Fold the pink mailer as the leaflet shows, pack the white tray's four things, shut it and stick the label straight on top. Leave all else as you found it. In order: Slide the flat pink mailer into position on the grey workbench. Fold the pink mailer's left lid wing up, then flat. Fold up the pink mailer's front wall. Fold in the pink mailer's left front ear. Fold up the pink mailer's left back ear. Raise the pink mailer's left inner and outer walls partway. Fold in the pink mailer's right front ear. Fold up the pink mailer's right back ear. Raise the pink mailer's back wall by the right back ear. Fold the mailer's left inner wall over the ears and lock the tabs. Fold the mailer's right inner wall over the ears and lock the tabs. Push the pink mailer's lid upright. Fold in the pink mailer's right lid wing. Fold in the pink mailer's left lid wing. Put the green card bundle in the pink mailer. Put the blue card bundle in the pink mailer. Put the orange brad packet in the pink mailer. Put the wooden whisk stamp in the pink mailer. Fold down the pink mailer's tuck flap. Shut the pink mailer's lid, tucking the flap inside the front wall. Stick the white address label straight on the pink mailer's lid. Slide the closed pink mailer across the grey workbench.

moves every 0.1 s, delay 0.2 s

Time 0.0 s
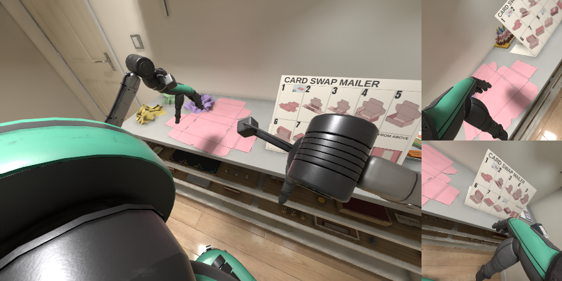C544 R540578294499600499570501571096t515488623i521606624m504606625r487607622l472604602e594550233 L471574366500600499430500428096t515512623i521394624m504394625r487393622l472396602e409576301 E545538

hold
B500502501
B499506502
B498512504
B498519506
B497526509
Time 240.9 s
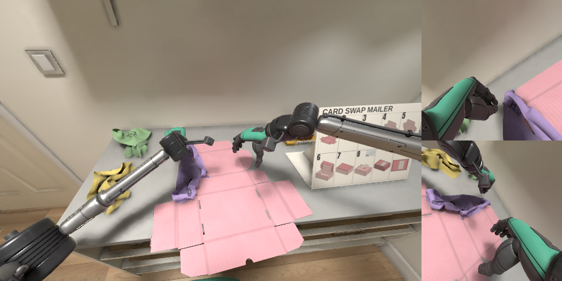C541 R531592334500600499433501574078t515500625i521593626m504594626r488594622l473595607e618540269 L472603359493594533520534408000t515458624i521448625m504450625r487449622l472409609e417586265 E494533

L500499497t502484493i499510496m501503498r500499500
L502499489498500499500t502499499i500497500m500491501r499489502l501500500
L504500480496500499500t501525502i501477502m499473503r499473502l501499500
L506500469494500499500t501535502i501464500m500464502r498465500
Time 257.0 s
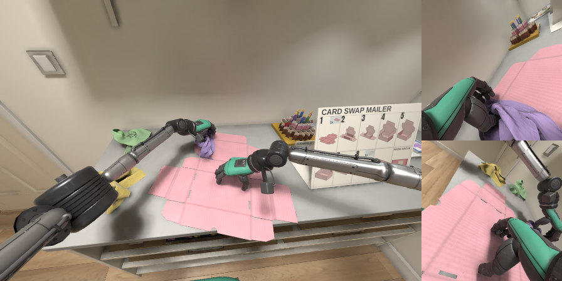C541 R520619323500600501405500531078t515500624i521594625m504593625r488594622l473595607e613549275 L499615388524594526437535431041t515480623i521424625m504424625r487425622l472422609e436568285 E494533

Rm499506502 Lt500511501
hold
L498498500498500502500t500510501
L498489500497500503500
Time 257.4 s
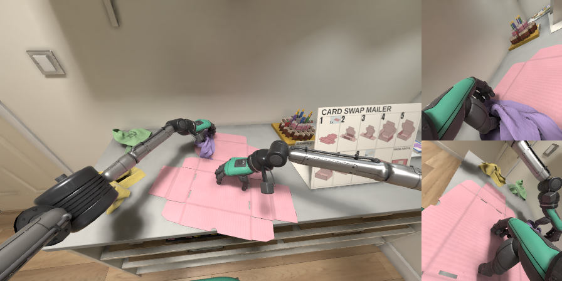C541 R520619323500600501405499531078t515500624i521593625m504593625r488594622l473595607e613549275 L499615388524594526437535431043t515483623i521425625m504425625r487424622l472422609e436568285 E494533

L497481499496500503500t499507501e490486505
L497477498496500503500t499499501
L492475491496499504500t500492500
Rm499507501 L487474482496499504500t500491500
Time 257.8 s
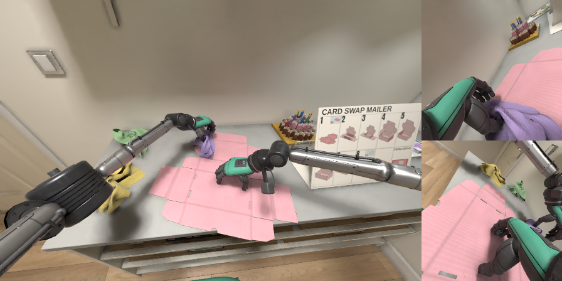C541 R520619323499600501405499531078t515500624i521593625m504593626r488594622l473595607e613549275 L498608387520596521435529430051t514491625i521425625m504425625r487424622l472423609e433564287 E494533

L482471476495498503500
L481471473495498503500t500497500
L484475477496499503500
L488481482496499503500
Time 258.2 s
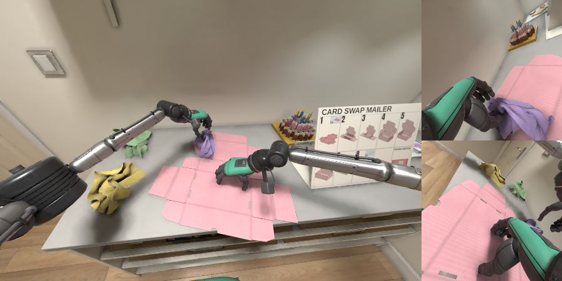C541 R520619323499600501405499531078t515500624i521593625m504593626r488594622l473595607e613549275 L492596377515598517436522427042t515482625i521425625m504425625r487424622l472423609e419561284 E494533

Rm499507500 L493488490
hold
hold
L500502502
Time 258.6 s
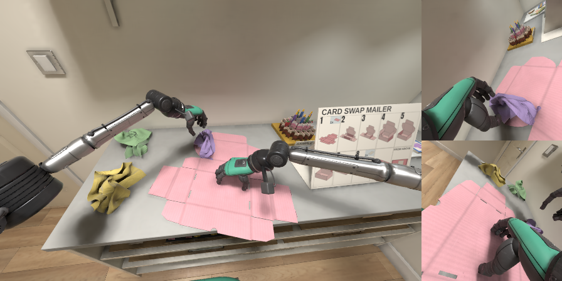C541 R520619323500600501405499531078t515500624i521593625m504593625r488594622l473595607e613549275 L488590371512598514436518425042t515482625i521425625m504425625r487424622l472423609e414558283 E494533

Rm499507501
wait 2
L500503503
L500503504
L500502503
hold
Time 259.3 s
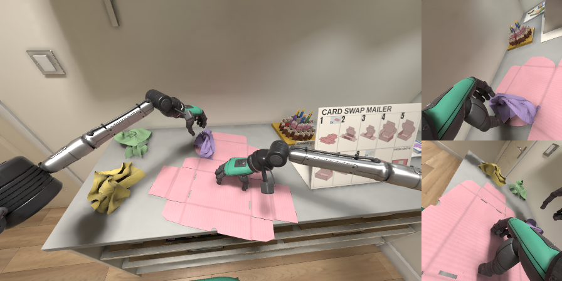C541 R520619323500600501405500531078t515500624i521593625m504593625r488594622l473595607e613549275 L488591372512598513436518425042t515482625i521425625m504425625r487424622l472423609e414559283 E494533

hold
Rt501505500 L494502496500498500500
L487504490501495500500
L479506482501492500500
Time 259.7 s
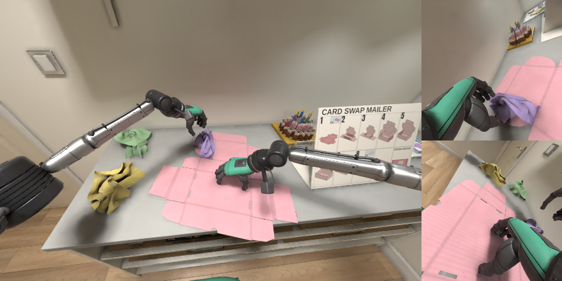C541 R520619323500600501405500531078t515500624i521593625m504593625r488594622l473595607e613549275 L487591371512598514437518425042t515482625i521425625m504425625r487424622l472423609e413559282 E494533

Rt501505501 L473506477501490499500
Rm499507502 L467507471501487499500e463503470
L463508467502485499500
L462509465502485499500
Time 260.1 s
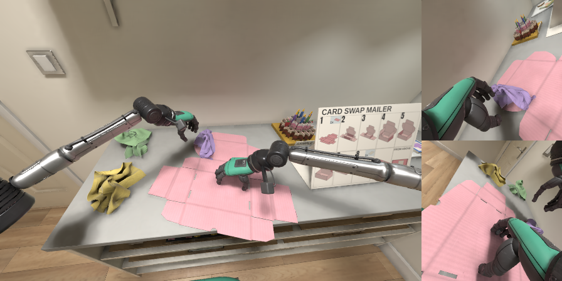C541 R520619323500600501405499531078t515500624i521593625m504593625r488594622l473595607e613549275 L476593361511598518448521417042t515482625i521425625m504425625r487424622l472423609e400561272 E494533

L461510465501485499500
L461509466501485499500
L463509467501485499500
Rm499508501 L469507472501488500500
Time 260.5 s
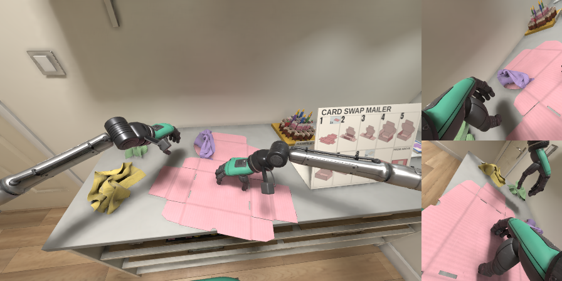C541 R520619323499600501405499531078t515500624i521593625m504593626r488594622l473595607e613549275 L460596346508597523468524408042t515482625i521425625m504425625r487424622l472423609e386562255 E494533

L475506478501490500500
L481505485500493500500
L486504490500495500500
L492503496499497500500
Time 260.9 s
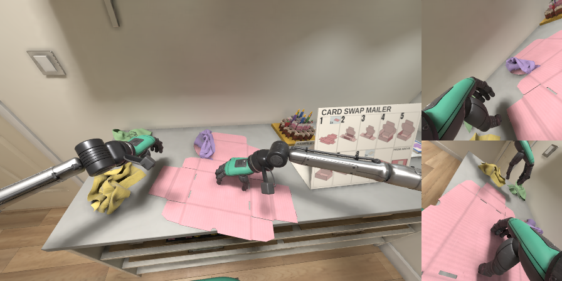C541 R520619323499600501405499531078t515500624i521593625m504593626r488594622l473595607e613549275 L449598336505596526482527405042t515482625i521425625m504425625r487424622l472423609e379558242 E494533

Rm499508500
hold
L500501502500500500500
hold
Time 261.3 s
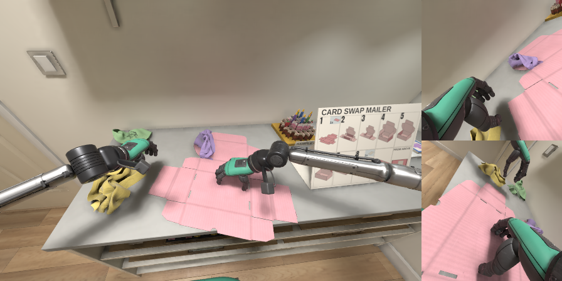C541 R520619323500600501405499531078t515500624i521593625m504594625r488594622l473595607e613549275 L447599334505596526485526405042t515482625i521425625m504425625r487424622l472423609e378558241 E494533

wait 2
Lt500503500i499496501m500504498r500501500
Lt500512502i498486502m501519487r501514494l501505499
Lt500522500i496478500m501526471r502532475l504523491
Lt500525498i495477497m502524457r502533456l506537472
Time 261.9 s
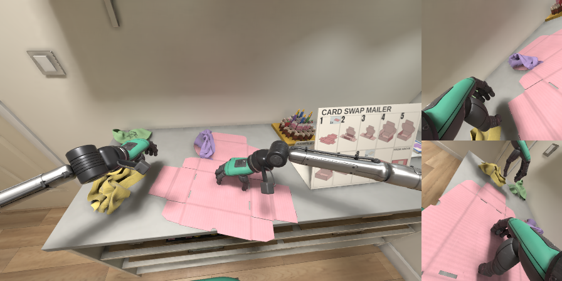C541 R520619323500600501405500531078t515500624i521593625m504594625r488594622l473595607e613549275 L447599334505596526485527405044t515484625i520422626m504428623r487426621l472423609e378558240 E494533

Rm499507501 Lt501518497i497484497m501512469r502517459l504530457
Li498492498r501504475l502513465
Lt500503499m501501494l500501482
Lm500500495r500500494l501500494
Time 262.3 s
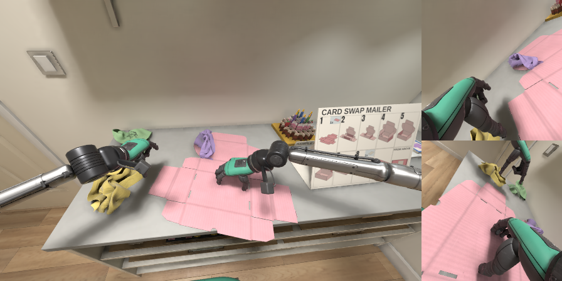C541 R520619323500600501405500531078t515500624i521593625m504594625r488594622l473595607e613549275 L447599334505596526485527405070t515510624i516395624m506457580r490460575l478462572e378558240 E494533

R501513500 Lr500499496l501499496
R500513501 Ll501500498 B499500499
R499513503498499500500 Ll500499499 B498501497
R497513505 B496501494
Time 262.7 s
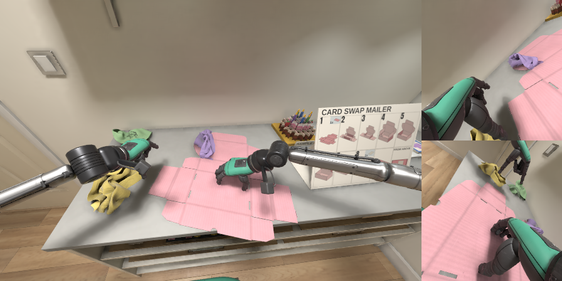C541 R520619323500600501405500531078t515500624i521593625m504593625r488594622l473595607e613550275 L447599334505596526485527405072t515512623i515394624m506457574r490460567l479461560e378558240 E494533

R495513508499498500500 B494502491
R493513510499498500500m498508502 B492502488
R492513511499498500500 B490503486
R491513513499497500500t500506501 B489503484
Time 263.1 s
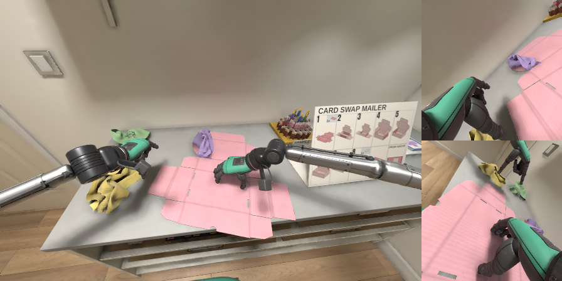C541 R518619326500600501404499528078t516500624i521593625m504593625r488594622l473595607e610550277 L447599334505596526485527405072t515512623i515394624m506457574r490460566l479461560e378558240 E494533

R489513514499496499500 B488504483
R487513516499496499500m498508501 B486504481
R486513517499496499500 L500501502 B485504479
R485513517499496499500 B485504478
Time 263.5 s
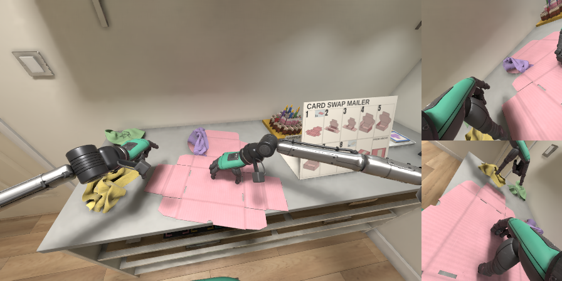C541 R513619331499600501403499524078t516500625i521593625m504593626r488594622l473595607e605552282 L447599334505596526485527405072t515512623i515394624m506457574r490460566l479461560e378558240 E494533

R485513518499496499500t500506500 B484504477
R484513519499496499500 B483504477
R483513518499496499500 B484505476
R483513518499496499500 B484505476
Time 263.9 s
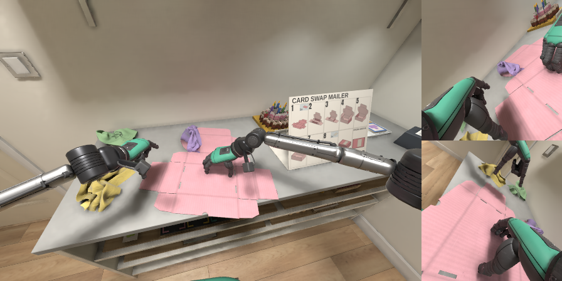C541 R507619339499600501402499518078t515501625i521593625m504594625r488594622l473595607e597554288 L447598334505596526485527405072t515512623i515394624m506457574r490460566l479461560e378558240 E494533

R482513518499496499500 B484505477
R483513517499496499500e475504513 B484504478
R484513515499496499500t500504500 B485504479
R484513514499496499500m498506500 B486504480
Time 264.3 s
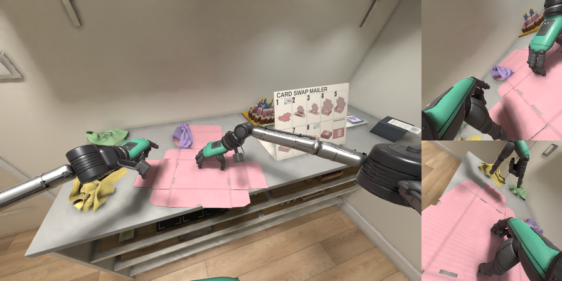C541 R499619346499600501401499512078t515501624i521593625m504595626r488594622l473595607e588556294 L447598334505596526485527405072t515512623i515394624m506457574r490460566l479461560e378558241 E494533

R486513513499496499500t500503501m498505500 B487504481
R487513511499497499500 B489503483
R489513510499498499500t500502501m499504501 B490503486
R491513508499498500500m499503501 B491502488
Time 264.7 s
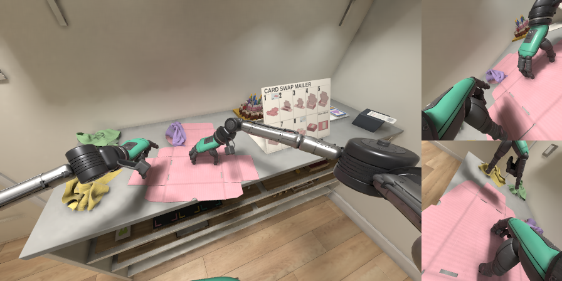C541 R493619351499600500400499506077t515502624i521593625m504596625r488594622l473595607e578556298 L447598334505596526485527405072t515512623i515394624m506457574r490460566l479461560e378557241 E494533

R493513507500498500500m499503501 B493502490
R496513504t500501500 B495501492
R498513503499499499500m499502500
B499500498
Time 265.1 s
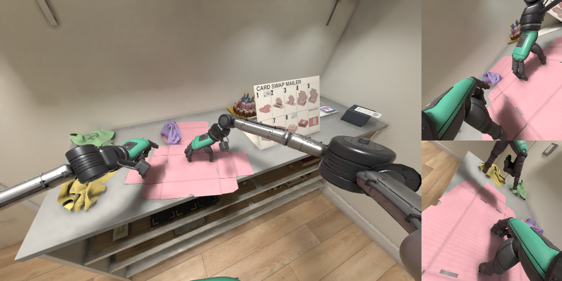C541 R488619354499600501400499503077t515502625i521593625m503595625r488594622l473595607e573557300 L447598334505596526485527405072t515512623i515394624m506457574r490460566l479461560e378558241 E494533

Rt501500500m499501501
hold
Rm499500501
Rt501500500
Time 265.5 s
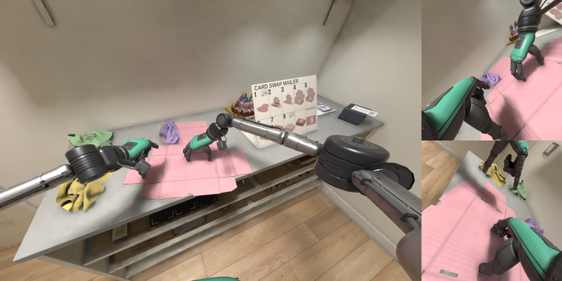C541 R488619354500600501400500502078t515501624i521593625m504595625r488594622l473595607e572557300 L447598334505596526485527405072t515512623i515394624m506457574r490460566l479461560e378557240 E494533

Rm500500501
Rt501500501m500500502
Rm500499502
Rt500500501
Rt500499500
Rm499499501
R500501502500500500500 L507504503501501500500t500490502i500505502
L520508505504502499500t500484501i500511502
